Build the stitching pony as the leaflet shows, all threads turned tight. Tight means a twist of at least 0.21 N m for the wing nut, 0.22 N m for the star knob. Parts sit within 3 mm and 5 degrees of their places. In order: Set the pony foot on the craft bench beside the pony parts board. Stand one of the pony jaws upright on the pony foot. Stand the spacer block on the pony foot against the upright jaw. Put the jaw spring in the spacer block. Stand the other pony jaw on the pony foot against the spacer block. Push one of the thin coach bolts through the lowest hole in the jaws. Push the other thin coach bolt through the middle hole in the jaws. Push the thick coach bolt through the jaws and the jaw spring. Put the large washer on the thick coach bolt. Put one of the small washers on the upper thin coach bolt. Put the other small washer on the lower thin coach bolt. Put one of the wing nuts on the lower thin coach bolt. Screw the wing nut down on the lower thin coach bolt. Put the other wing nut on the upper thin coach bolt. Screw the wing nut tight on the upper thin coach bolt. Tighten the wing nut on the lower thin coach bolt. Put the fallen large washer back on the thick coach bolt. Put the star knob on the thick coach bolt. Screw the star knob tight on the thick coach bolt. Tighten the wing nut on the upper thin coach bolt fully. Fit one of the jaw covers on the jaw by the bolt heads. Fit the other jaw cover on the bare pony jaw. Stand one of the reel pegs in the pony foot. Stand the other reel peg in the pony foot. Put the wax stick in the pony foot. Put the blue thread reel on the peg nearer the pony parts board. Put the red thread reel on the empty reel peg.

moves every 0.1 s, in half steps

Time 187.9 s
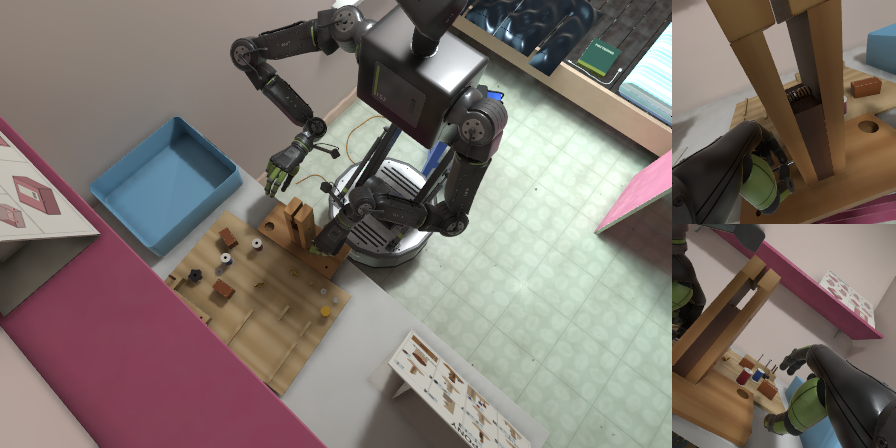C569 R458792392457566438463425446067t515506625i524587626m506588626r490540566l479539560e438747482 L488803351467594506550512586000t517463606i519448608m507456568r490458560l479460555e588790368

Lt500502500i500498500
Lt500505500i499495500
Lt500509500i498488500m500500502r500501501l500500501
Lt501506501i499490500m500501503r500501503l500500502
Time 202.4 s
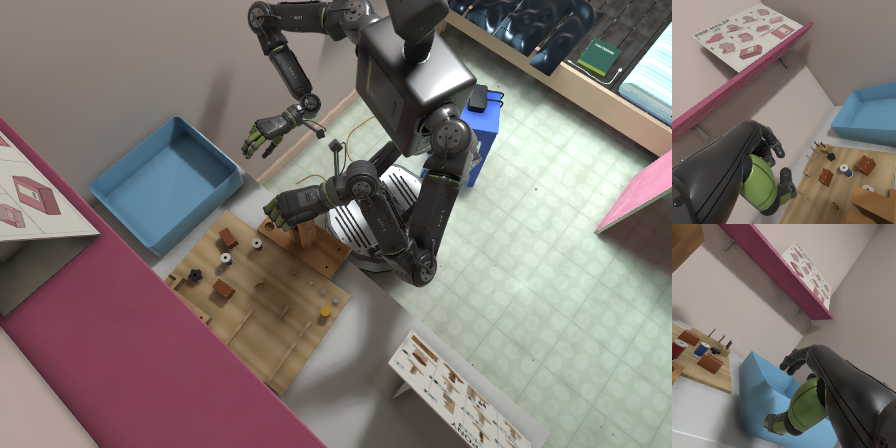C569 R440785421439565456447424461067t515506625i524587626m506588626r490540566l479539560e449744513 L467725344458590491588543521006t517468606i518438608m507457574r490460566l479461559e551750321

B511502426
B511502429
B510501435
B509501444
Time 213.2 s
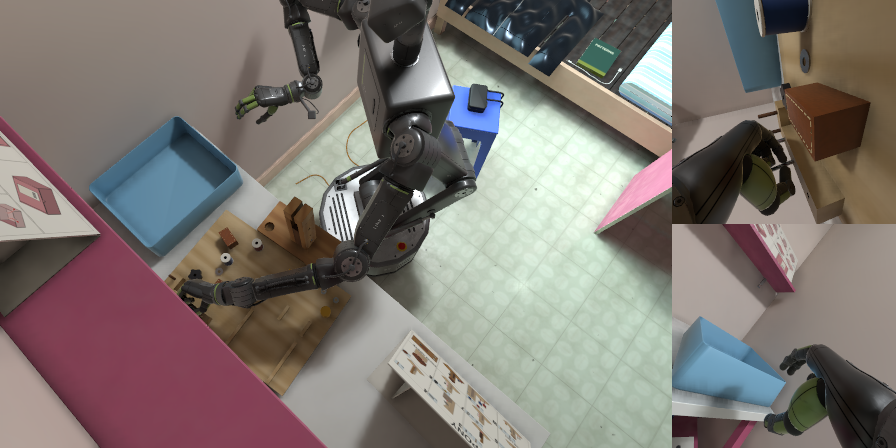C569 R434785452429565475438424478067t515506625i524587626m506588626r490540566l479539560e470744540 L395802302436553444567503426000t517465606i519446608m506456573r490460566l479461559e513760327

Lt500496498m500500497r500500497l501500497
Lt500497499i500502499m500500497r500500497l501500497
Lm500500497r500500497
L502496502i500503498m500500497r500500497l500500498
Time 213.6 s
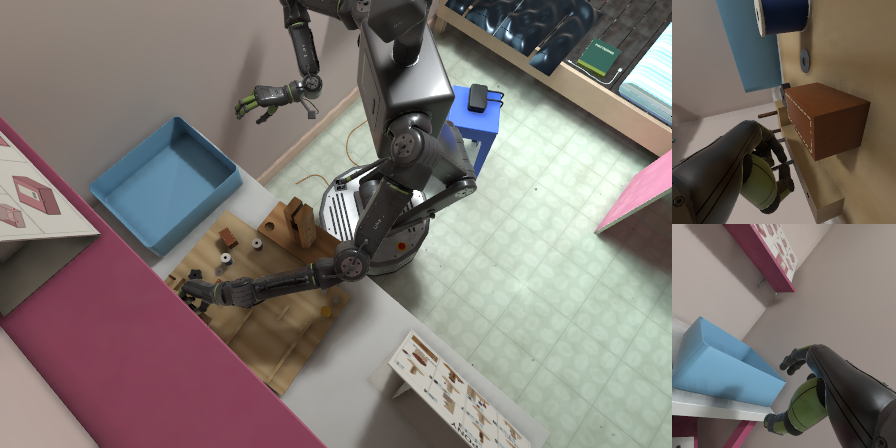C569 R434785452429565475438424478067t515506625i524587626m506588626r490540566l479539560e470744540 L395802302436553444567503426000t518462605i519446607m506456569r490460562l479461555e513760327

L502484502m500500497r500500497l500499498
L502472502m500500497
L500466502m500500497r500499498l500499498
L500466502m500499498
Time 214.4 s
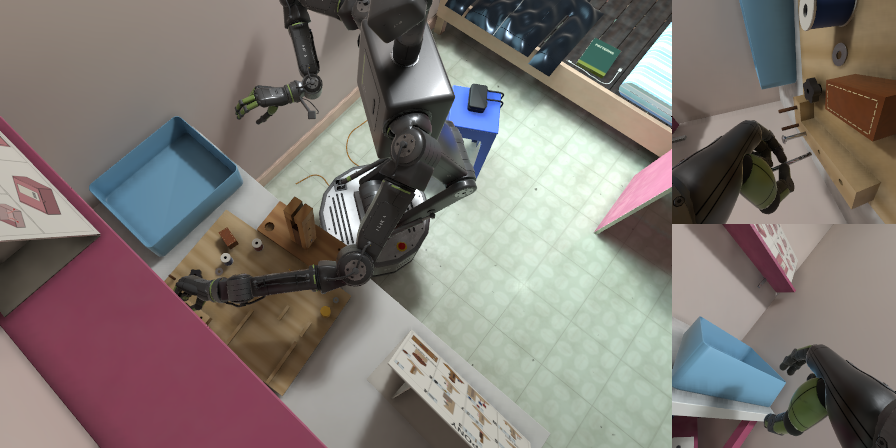C569 R434785452429565475438424478067t515506625i524587626m506588626r490540566l479539560e470744540 L395790302436553444567503426000t518462606i519446607m506455565r490459558l478459552e515756322

L502472502
hold
hold
hold
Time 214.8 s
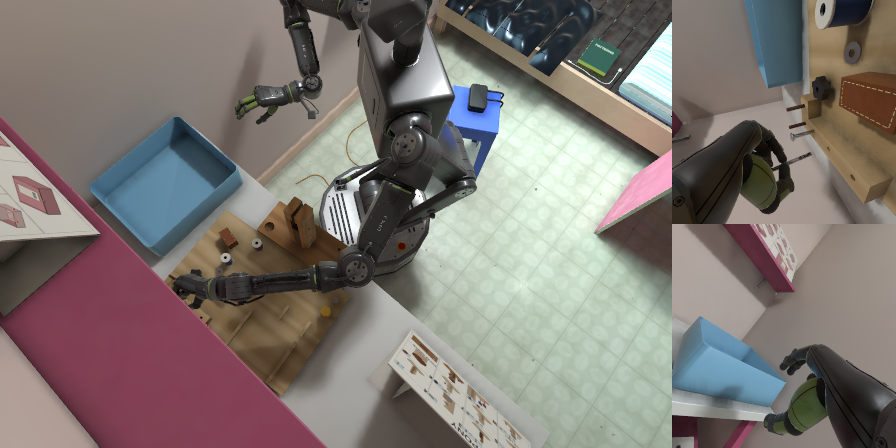C569 R434785452429565475438424478067t515506625i524587626m506588626r490540566l479539560e470744540 L395787302436553444567503426000t518462606i519446607m506455565r490458558l478459552e515754322

R502510500 L509486509510496499500e509490491
R502524500 L522472517518492498500
R504528499 L538454529524490499500
R504522499 L549444538528488498500
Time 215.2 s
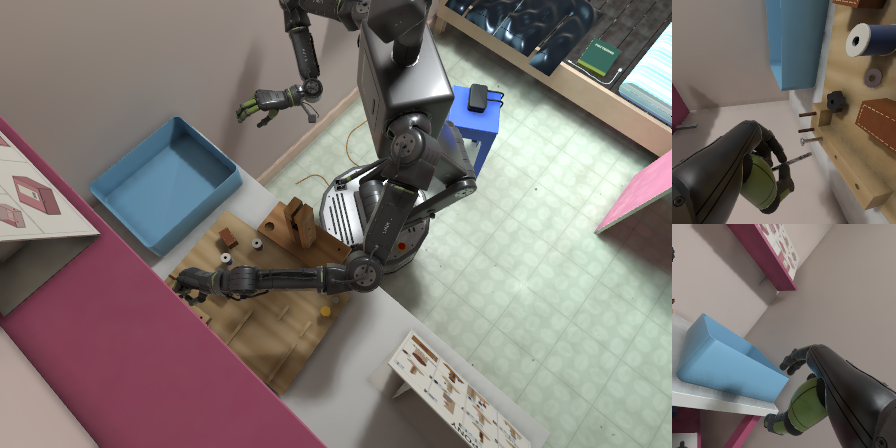C569 R434790451429565475438424478067t515506625i524587626m506588626r490540566l479539560e470746538 L401781307440561449571513431000t518462606i519446607m506455565r490458558l478459552e520752318

R502510500500502500500 L554436541530486498500
L556434543530486496500
L558434545530486496500
L560434544530488496500
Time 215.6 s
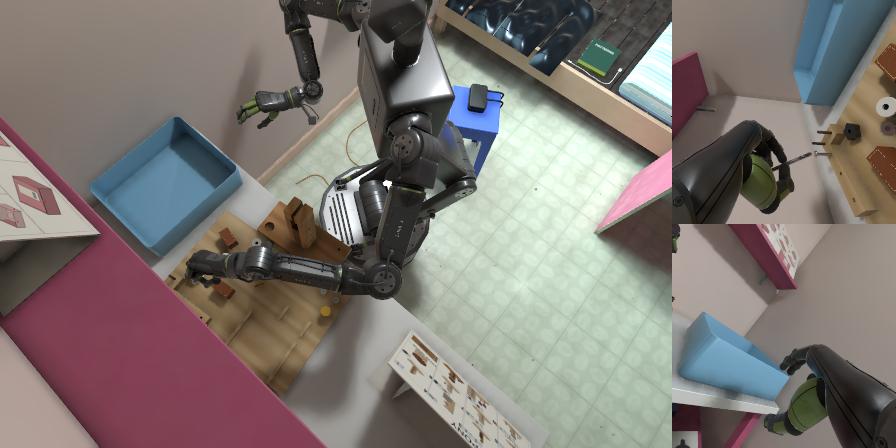C569 R434791451428566476438424478067t515506625i524587626m506588626r490540566l479539560e470747538 L413767316446573457578525443000t518462606i519446607m506455565r490458558l478459552e530750313

L556438543532488498500
L549444538530486498500
L536458527526488497500
L522472517518492498500
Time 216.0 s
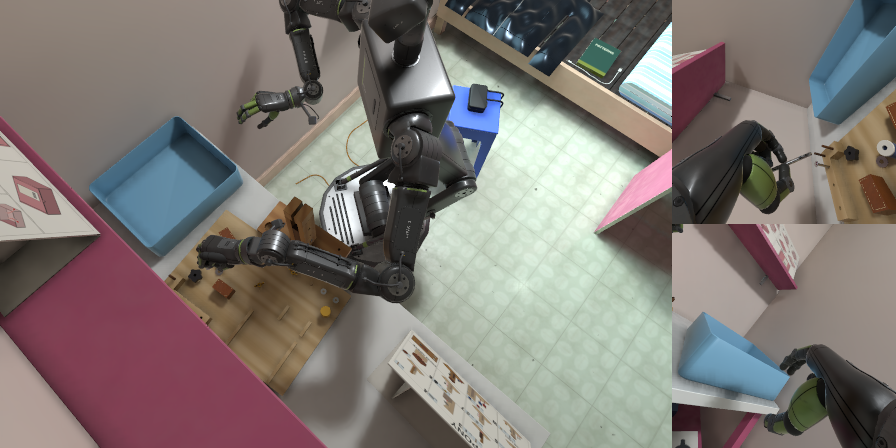C569 R434791451428566476438424478067t515506625i524587626m506588626r490540566l479539560e470747538 L422757323451581468583534456000t518462606i519446607m506455565r490458558l478459552e536746310

L511486509510496499500
L504494503
hold
hold
B500500503
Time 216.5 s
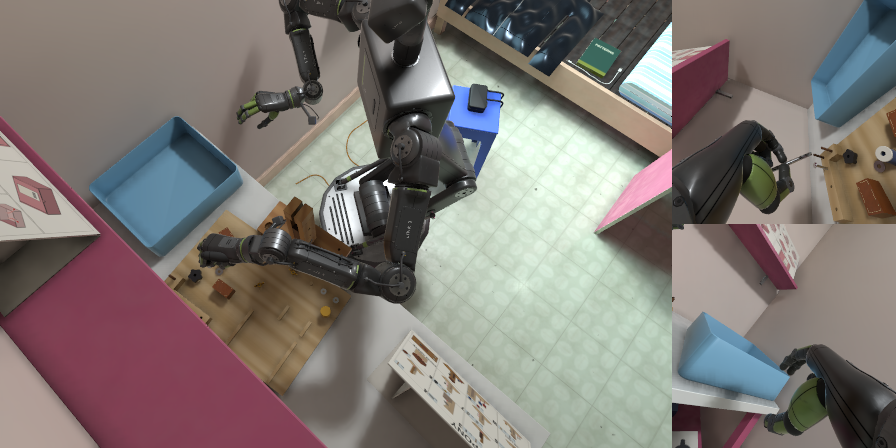C569 R434791451428566476438424478067t515506625i524587626m506588626r490540566l479539560e470747538 L423756323451582470584535458000t518462606i519446607m506455565r490458558l478459552e537746310

B498499512
B496499525
R504498502 B494498538
B492497550
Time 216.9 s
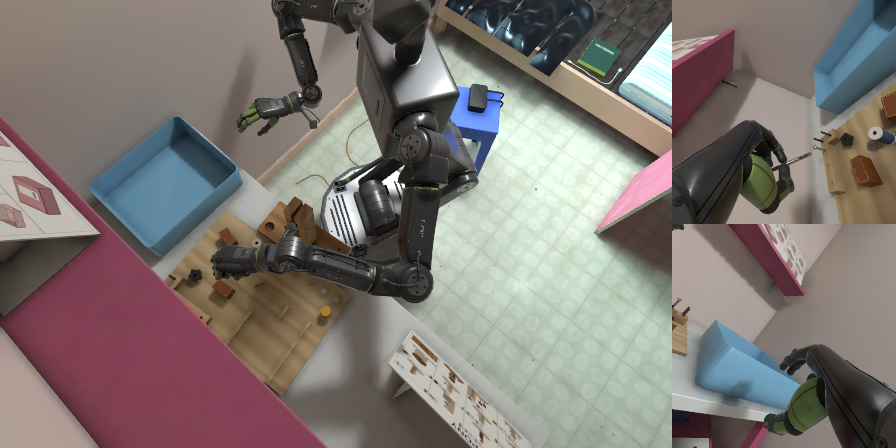C569 R435791442431566470440425473067t515506625i524587626m506588626r490540566l479539560e465747533 L435756314454582466587534465000t518462606i519446607m506455565r490458558l478459552e547746310

B491496559
B490496567
B489496573
B489496575
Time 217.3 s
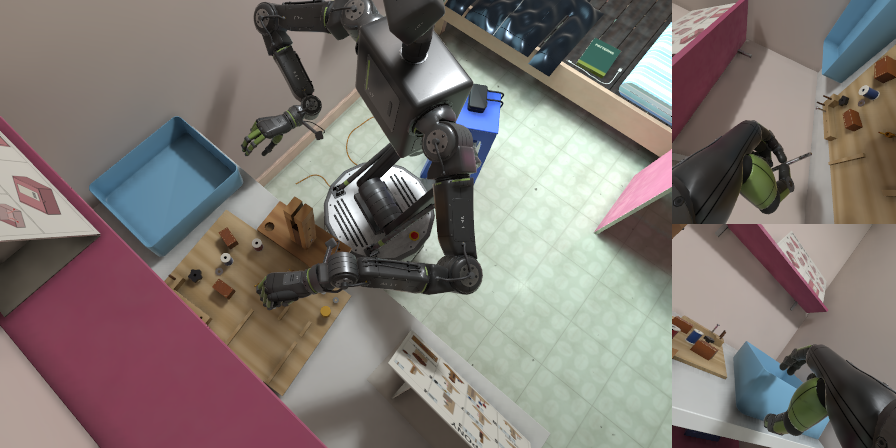C569 R441791422438566456447425461067t515506625i524587626m506588626r490540566l479539560e452748517 L467756296462582457593534484000t518462606i519446607m506455565r490458558l478459552e576746315

B489496575
B489496573
B489496569
L501496504 B490496562
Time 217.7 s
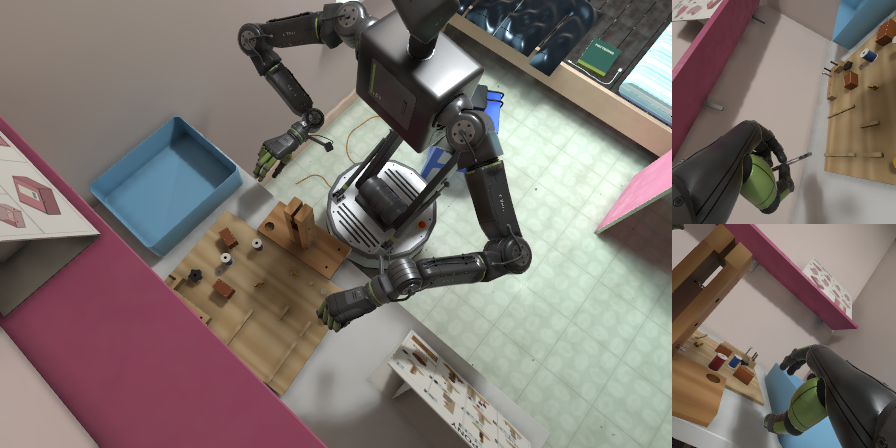C569 R451791402449566444457425451067t515506625i524587626m506588626r490540566l479539560e442748497 L504756284472582450594535504000t518462606i519446607m506455565r490458558l478459552e607746327

B492497553
B494498542
B496498530
B497499517
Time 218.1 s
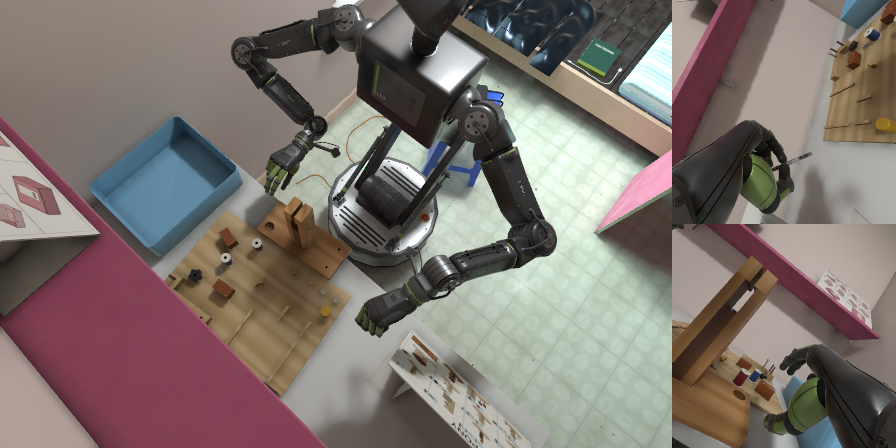C569 R458791392456566439463425446067t515506625i524587626m506588626r490540566l479539560e437748484 L525756282478582447593535515000t518462606i519446607m506455565r490458558l478459552e624746337

hold
hold
hold
hold
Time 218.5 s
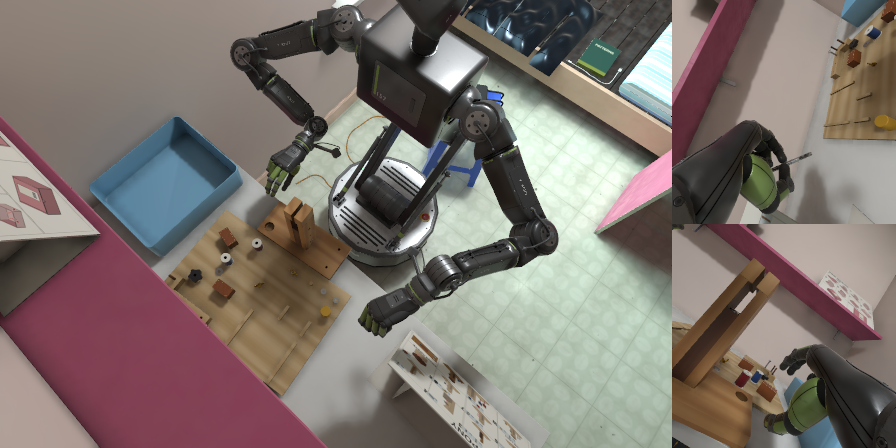C569 R459791392456566438463425446067t515506625i524587626m506588626r490540566l479539560e437748483 L525756282478582447593535515000t518462606i519446607m506455565r490458558l478459552e625746338

hold
hold
L484504525505494503500
L469512549513486505500
L461522568520480509500
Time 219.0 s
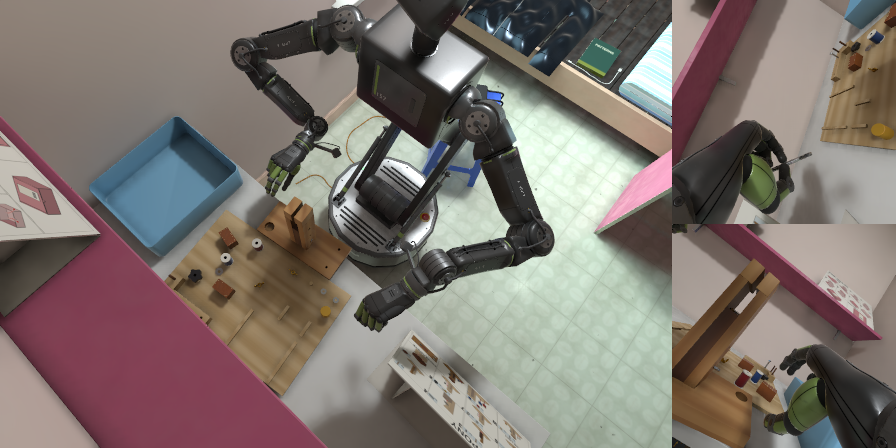C569 R459791392456566438463424446067t515506625i524587626m506588626r490540566l479539560e437748483 L522758287479584450591535521000t518462606i519446607m506455565r490458558l478459552e623748338

L461530577524478511500
L466538579524478511500
L474544577526478512500
L479550577526478512500
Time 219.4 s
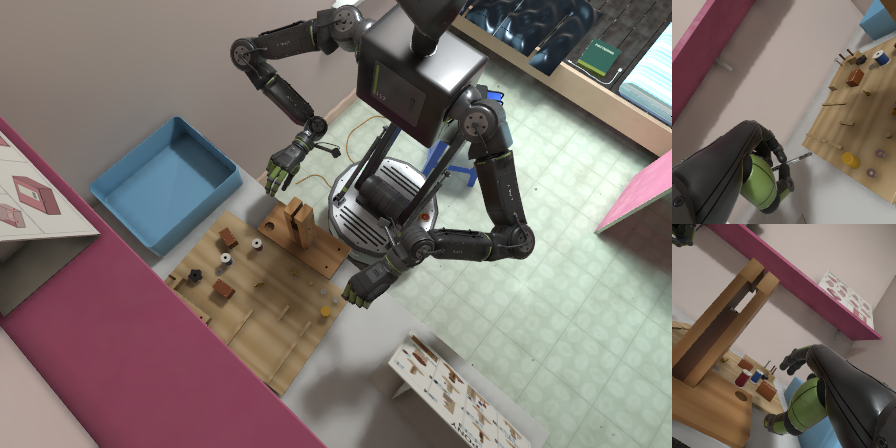C569 R459791392456566438463425446067t515506625i524587626m506588626r490540566l479539560e437748483 L515767304479591463583536543000t518462606i519446607m506455565r490458558l478459552e616759341

L480554578526480512500
L479556577527480513500
L476558578527480513500
L471556578527482513500
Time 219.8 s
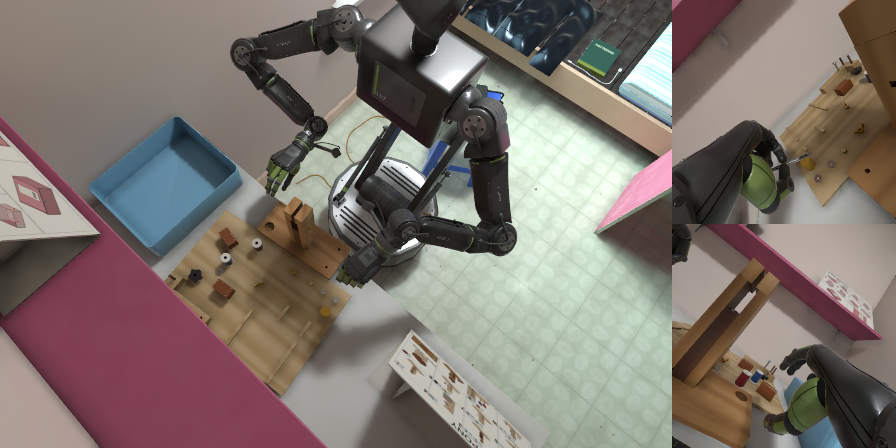C569 R459791392456566438463425446067t515506625i524587626m506588626r490540566l479539560e437748483 L510780321476594478571533562000t518462606i519446607m506455565r490458558l478459552e611771348

L467550578526482514500
L460542578526482514500
L454532577524484515500
L457518563520488513500e457536541
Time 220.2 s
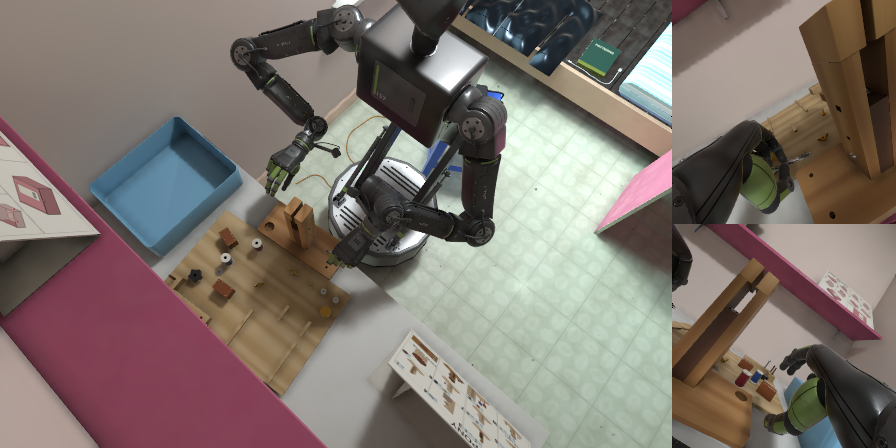C569 R459791392456566438463425446067t515506625i524587626m506588626r490540566l479539560e437748483 L501789338467594493559526576000t518462606i519446607m506455565r490458558l478459552e601784360

L466508545515490510500e464522528
L482500524
L495498509t500497498i500503499r500499499
L502498501502500501500
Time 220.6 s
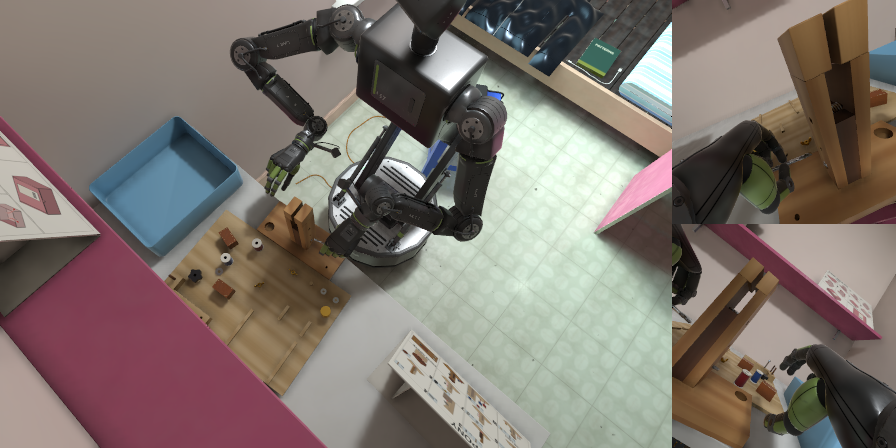C569 R459791392456566438463424446067t515506625i524587626m506588626r490540566l479539560e437747483 L496791345463593498554523581000t518462606i519446607m506455565r490458558l478459552e596787364

hold
hold
hold
hold
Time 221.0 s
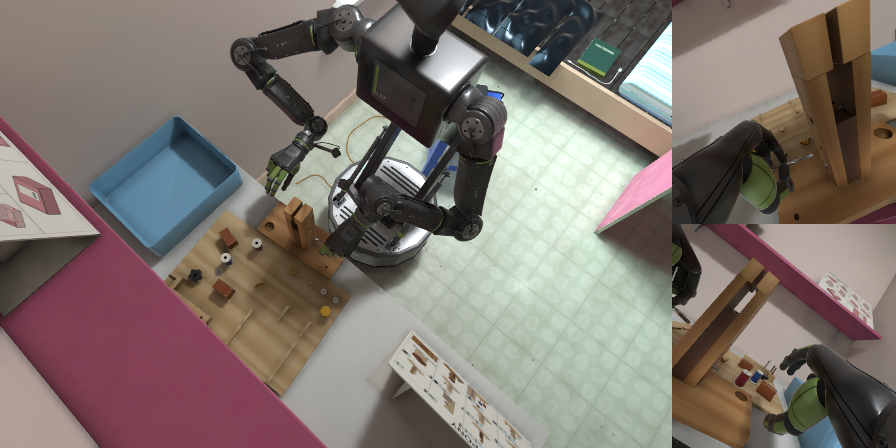C569 R459791392456566438463424446067t515506625i524587626m506588626r490540566l479539560e437747483 L496791345463593499554523581000t518462605i519446608m506455565r490458557l478459552e596787364

L503498499
L503500499
L503500499
hold
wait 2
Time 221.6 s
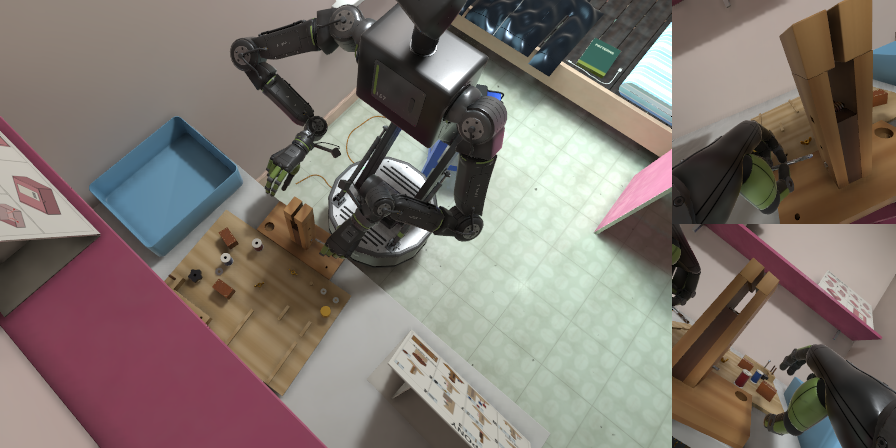C569 R459791392456566438463424446067t515506625i524587626m506588626r490540566l479539560e437747483 L496791344463593499554523581000t518462605i519446608m506455565r490458557l478459552e597787364

L502498501501500503500
L501498503502500505500
L499498502503500506500
L499496502503500506500
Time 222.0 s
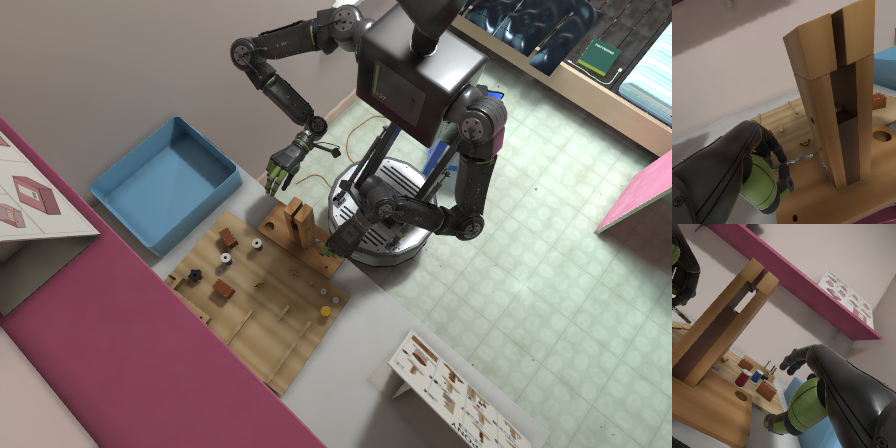C569 R459791392456566438463424446067t515506625i524587626m506588626r490540566l479539560e437747483 L496791345460592500553523581000t518462605i519446608m506455565r490458557l478459552e598787365

L501498503503498506500
L500498504503498506500
L498498504503500506500
L499498502504500505500
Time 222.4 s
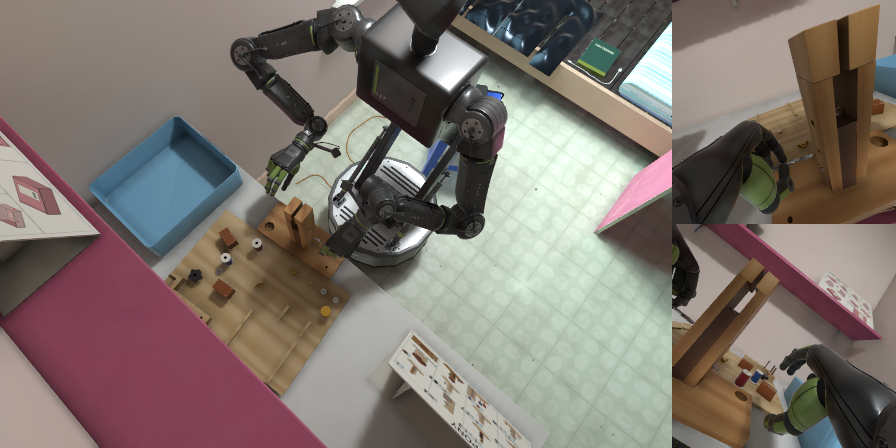C569 R459791392456566438463424446067t515506625i524587626m506588626r490540566l479539560e437747483 L495791345456590502552523582000t518462605i519446608m506455565r490458557l478459552e599788366

L499498502504498505500
L499498502503498506500
hold
hold
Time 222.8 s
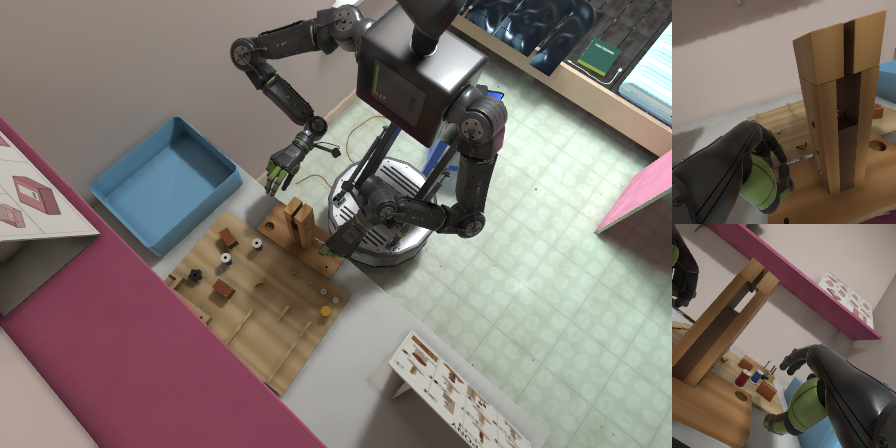C569 R459791392456566438463424446067t515506625i524587626m506588626r490540566l479539560e437747483 L495791345453588504550523583000t518462605i519446608m506455565r490458557l478459552e599788367

hold
L497496505499498497500
L493496508499496497500
L493498508499496497500
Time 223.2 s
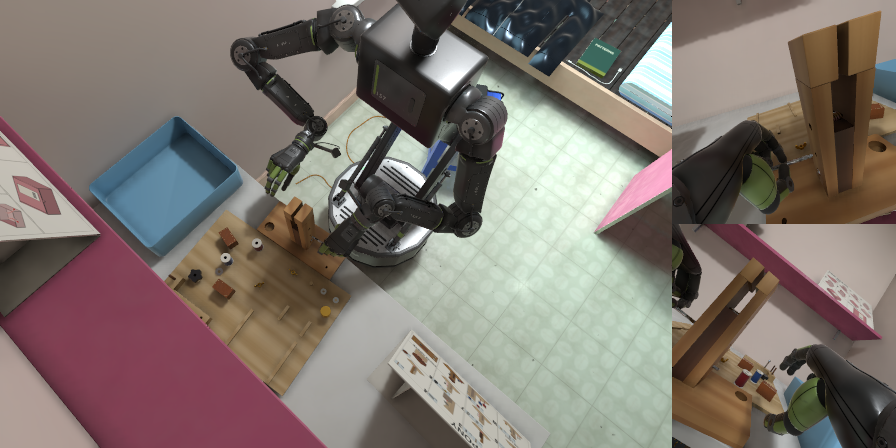C569 R459791392456566438463425446067t515506625i524587626m506588626r490540566l479539560e437747483 L493791346455589503549523584000t518462605i519446608m506455565r490458557l478459552e597789368

L494498506
L495498504
L495498504
L494498506
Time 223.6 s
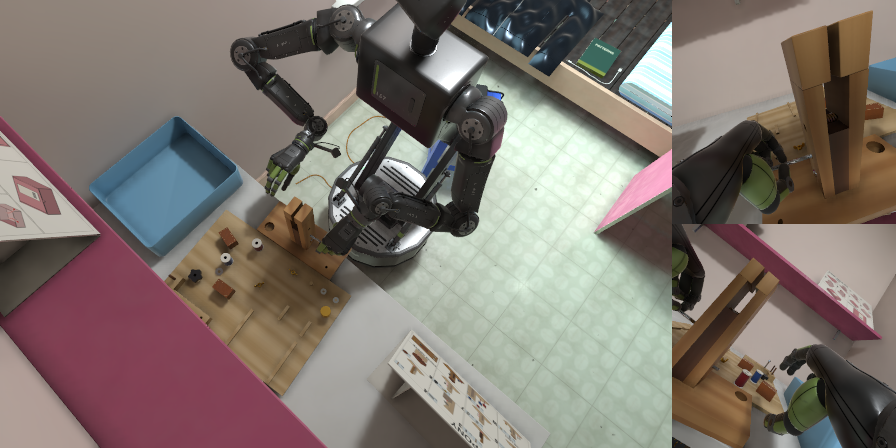C569 R459791392456566438463424446067t515506625i524587626m506588626r490540566l479539560e437747483 L492791347455589502549522584000t518462605i519446608m506455565r490458557l478459552e595789368

L494496506
L495496504
L497498505
hold
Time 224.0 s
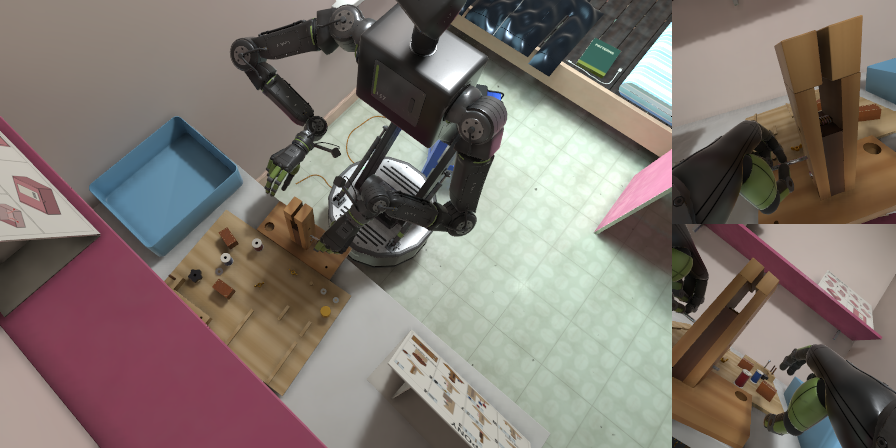C569 R459791392456566438463424446067t515506625i524587626m506588626r490540566l479539560e437747483 L491791348455589502549523584000t518462605i519446608m506455565r490458557l478459552e593790369

hold
hold
L495498504
L488498509
L484498512t500497499i501504498
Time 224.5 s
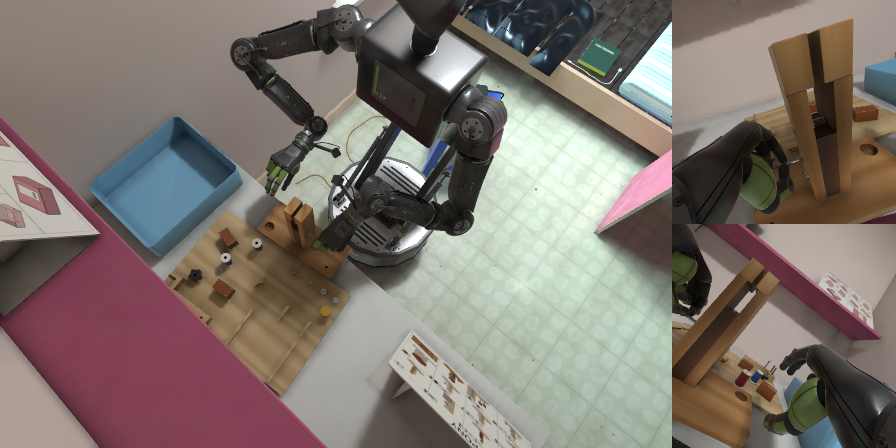C569 R459791392456566438463424446067t515506625i524587626m506588626r490540566l479539560e437747483 L489791350455589502549523584000t518462605i519446608m506455565r490458557l478459552e592790369

L485498510
L492498507
hold
hold
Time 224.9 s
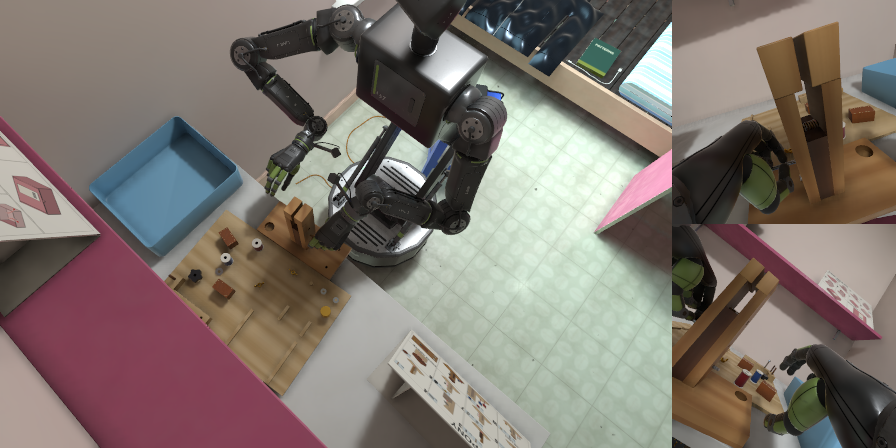C569 R459791392456566438463424446067t515506625i524587626m506588626r490540566l479539560e437747483 L487791351455589502549522584000t517463606i519447608m506455565r490458557l478459552e589790370

hold
Lt500498499i500502499
Lt500500499i500500499
Lt500502500i500498500
Lt500505500i500495500
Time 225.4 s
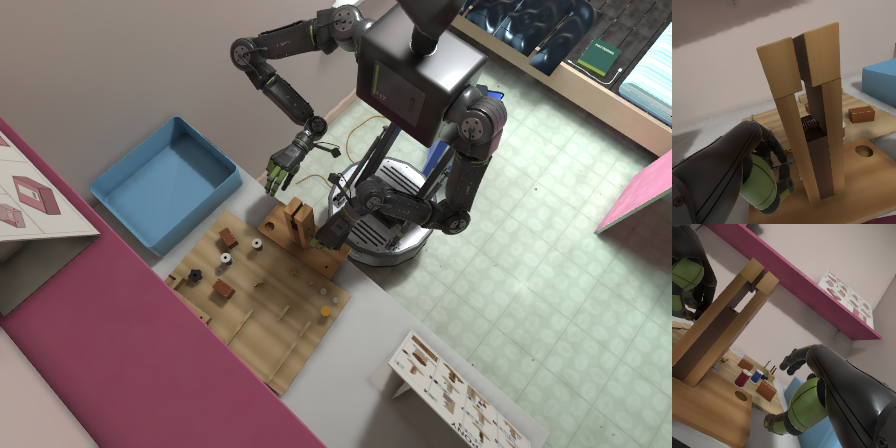C569 R459791392456566438463424446067t515506625i524587626m506588626r490540566l479539560e437747483 L487791351455589502549523584000t517463605i519446607m506455565r490458557l478459552e589790370

L503498499t500509501i499488500m500500502r500500502l500500502
Lm500501505l500500503
Li499493500m500500506r500502506l500500503
Li499498500m500500506l501503504
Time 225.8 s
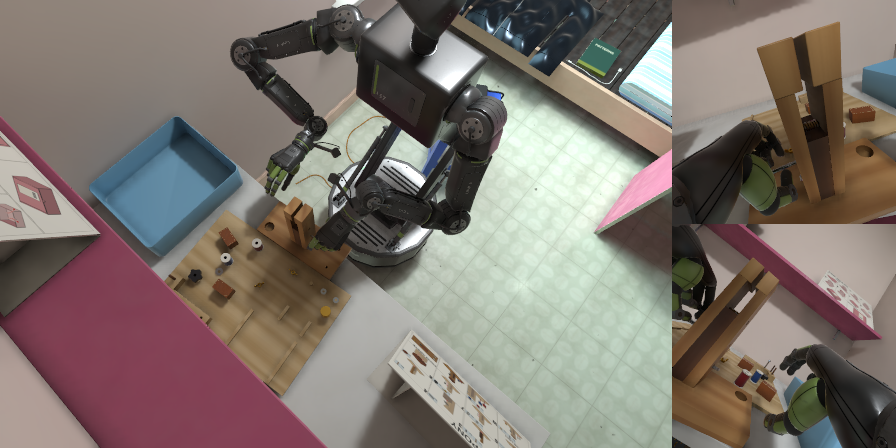C569 R459791392456566438463424446067t515506625i524587626m506588626r490540566l479539560e437747483 L487791350455589502549523584011t517471606i518435608m506456569r490458560l478459555e589790370

L515494494m500500505r500500503l501502503
L534488484r500500502l501501503
L548488474502502501500r500500502l500500502
L556494469503502504500r500500502l500500502e564486478
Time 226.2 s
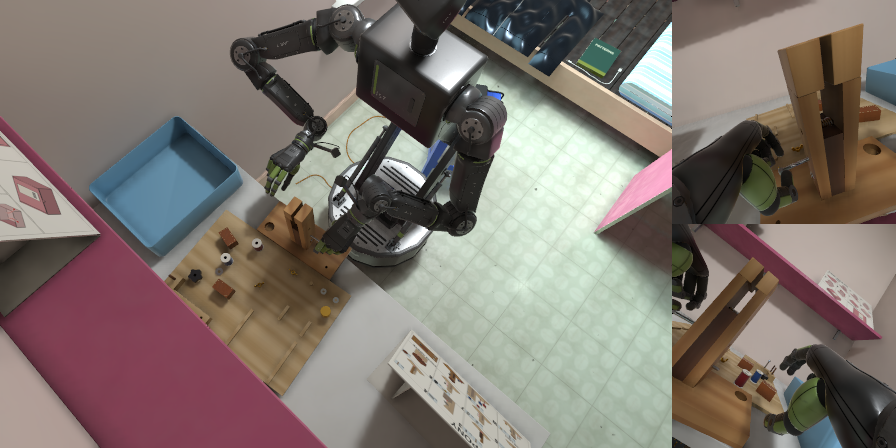C569 R458791392456566438463424446067t515506625i524587626m506588626r490540566l479539560e437747483 L493789347455589503549522584012t517472606i518434608m506456574r490459564l479461558e595789368

L546502477506504510500r500500502
L525508495508508514500
L510510507511510517500
L504510509511510517500
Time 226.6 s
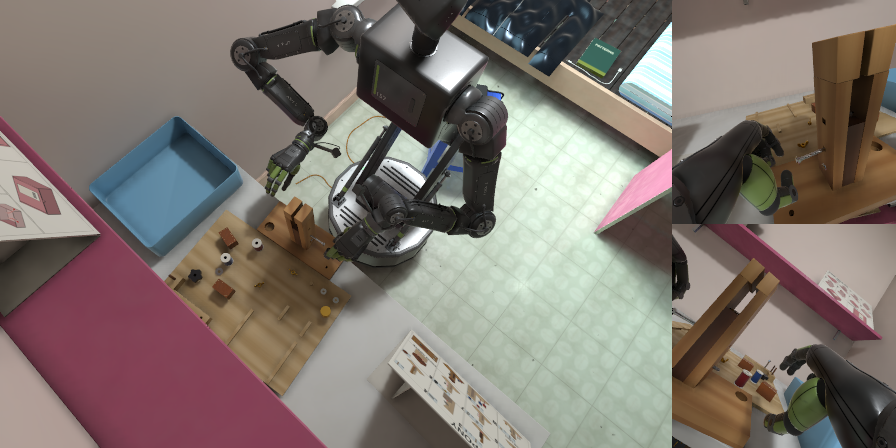C569 R459791392456566438463425446067t515506625i524587626m506588626r490540566l479539560e437748483 L499791345447584510551522583012t517472606i517434608m506456574r490459566l478461560e607787367

L506512510511510517500
L506512510511510517500
L500510512509510516500
L490506515506506510500
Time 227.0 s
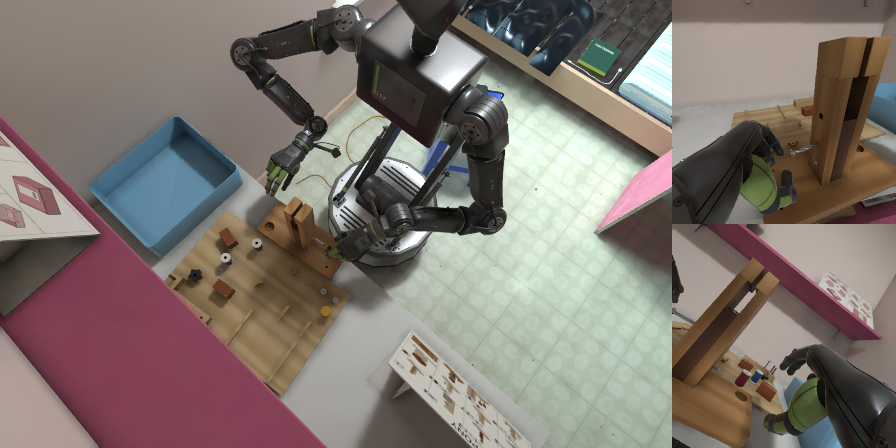C569 R459791392456566438463424446067t515506625i524587626m506588626r490540566l479539560e437748483 L499793347438576521554523581012t517472606i517434608m506456574r490459566l478461560e615787369

L479504518
L472498521
L469494524
L469496524
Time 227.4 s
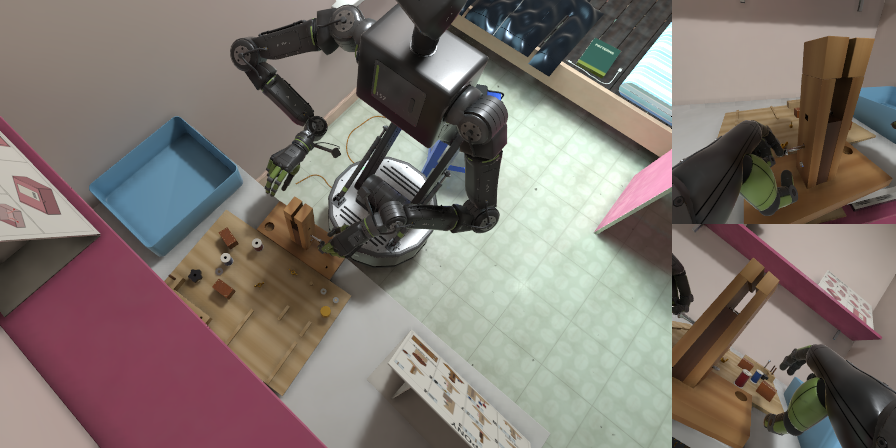C569 R459791392456566438463424446067t515506625i524587626m506588626r490540566l479539560e437748483 L493793352437575522555522581012t517472606i517434607m506456574r490459566l478461560e609789372

L470498522
L473496520
L483496514
hold
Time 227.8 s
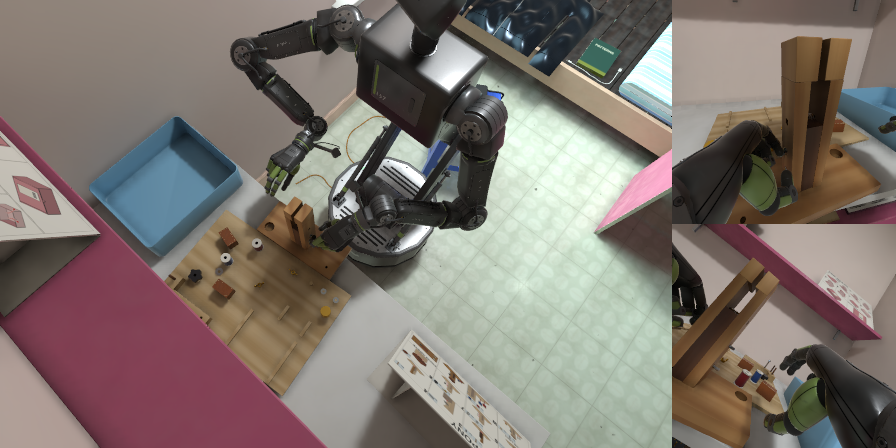C569 R459791392456566438463425446067t515506625i524587626m506588626r490540566l479539560e437748483 L487793356437575522555522581012t517472606i517434607m506456574r490459566l478461560e602792374

hold
hold
L502498501
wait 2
L513492493
